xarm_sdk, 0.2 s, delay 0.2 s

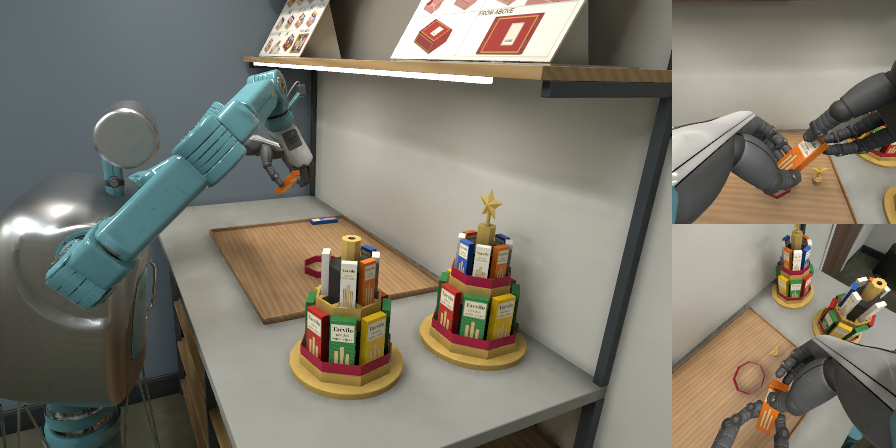R 538 46 311, 13 68 -72, 39 -70 -59, 23, tips 15 29 125, 21 67 125, 5 66 125. L 515 91 281, 32 -55 -77, -87 -50 -1, 23, tips 15 -27 124, 21 -65 125, 3 -65 125. Base. Camera 337 -1081 568, 24 92 -32, 97 -24 3
right.set_servo_cartesian([537.9, 45.7, 310.7, -140.3, -21.3, 12.5])
right.set_gripper_position(200)
right.move_thumb(15.3, 28.8, 124.5)
right.move_index(21.4, 67.1, 125.2)
right.move_middle(4.6, 65.7, 125.5)
left.set_servo_cartesian([514.8, 90.7, 280.8, -179.6, -39.9, -60.4])
left.set_gripper_position(203)
left.move_thumb(14.5, -26.9, 124.3)
left.move_index(20.7, -64.7, 125.0)
left.move_middle(3.4, -64.9, 125.0)
base.move(0.0, 0.0, 0.0)

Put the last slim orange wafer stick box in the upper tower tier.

right.set_servo_cartesian([536.3, 48.7, 308.0, -140.2, -21.2, 12.4])
right.set_gripper_position(0)
right.move_thumb(15.2, 36.2, 124.6)
right.move_index(21.4, 59.2, 125.3)
right.move_middle(3.6, 56.8, 125.6)
left.set_servo_cartesian([514.6, 90.5, 281.0, -179.6, -39.9, -60.4])
left.set_gripper_position(71)
left.move_thumb(15.4, -37.0, 122.2)
left.move_index(20.3, -59.4, 124.1)
left.move_middle(3.7, -60.3, 123.3)
base.move(0.0, -0.1, 0.0)
